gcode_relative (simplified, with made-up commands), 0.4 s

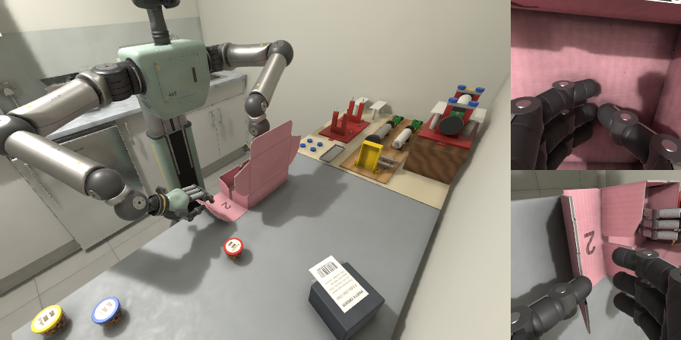R 500 -236 79, 2 81 -59, 1 59 81, 18, tips 0 -13 141, 23 23 147, 0 23 147, -23 23 147. L 507 57 20, 1 5 -100, 1 100 5, 0, tips 0 10 145, 23 -8 146, 0 -7 146, -23 -9 146. Base. Camera 1010 -503 613, -56 58 -59, 74 68 -4

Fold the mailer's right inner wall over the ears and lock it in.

T1 G91 G1 X0.2 Y8.3 Z7.7 A0.0 B0.0 C0.0 S25.6
T1 M100 (thumb) 0.0 -8.4 2.8
T2 G91 G1 X0.5 Y0.0 Z-0.3 A0.0 B0.0 C0.0 S33.8
T2 M100 (index) 0.0 -1.0 -0.5
T2 M100 (middle) 0.0 -1.0 -0.6
T2 M100 (ring) 0.0 -1.5 -0.7
M100 (base) -0.1 0.3 0.1
